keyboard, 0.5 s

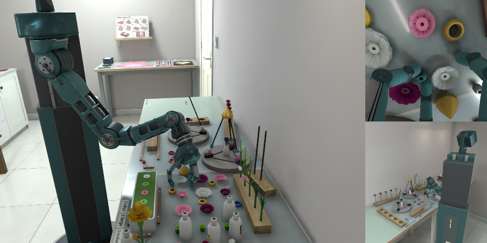R 2 603 913, 0 100 0, -62 0 78, 49, tips 0 -19 153, 52 30 153, -18 10 153. Base. Camera 620, -1 36 93, 100 3 0

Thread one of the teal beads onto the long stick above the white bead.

> x20 thumb 0 7 -2 middle 8 -4 -4
